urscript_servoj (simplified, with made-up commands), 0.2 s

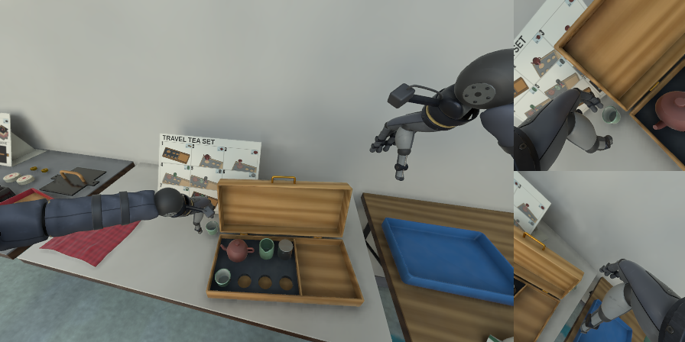R joints 83 55 -47 107 -112 101 -139, 541 -283 388, 0 0 -100, 100 0 0, 96, tips 15 -12 123, 21 106 124, 4 106 125, -13 107 122, -28 104 102. L joints 85 52 -106 104 50 -47 58, 574 212 90, 0 0 -100, -98 22 0, 56, tips 15 -11 124, 24 -82 126, 6 -82 125, -10 -40 66, -21 -39 60. Torso joints 708. Base. Camera 138 5 636, 81 4 -59, 5 -100 0
right: servoj([1.4417, 0.9528, -0.8170, 1.8715, -1.9526, 1.7620, -2.4256])
right: rq_move(0)
right: set_thumb([0.015, -0.012, 0.123])
right: set_index([0.021, 0.106, 0.124])
right: set_middle([0.004, 0.106, 0.125])
right: set_ring([-0.013, 0.107, 0.122])
right: set_little([-0.028, 0.104, 0.102])
left: servoj([1.4842, 0.9122, -1.8435, 1.8191, 0.8663, -0.8254, 1.0123])
left: rq_move(106)
left: set_thumb([0.015, -0.011, 0.124])
left: set_index([0.024, -0.082, 0.126])
left: set_middle([0.006, -0.082, 0.125])
left: set_ring([-0.010, -0.040, 0.066])
left: set_little([-0.021, -0.039, 0.060])
set_torso([0.708])
set_base([0.000, 0.000, 0.0000])

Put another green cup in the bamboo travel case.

right: servoj([1.4424, 0.9525, -0.8167, 1.8733, -1.9517, 1.7635, -2.4239])
left: servoj([1.4392, 0.8298, -1.8193, 1.7209, 0.8178, -0.8493, 1.0990])
left: set_thumb([0.015, -0.012, 0.124])
left: set_little([-0.021, -0.039, 0.059])
set_base([0.000, 0.000, 0.0001])
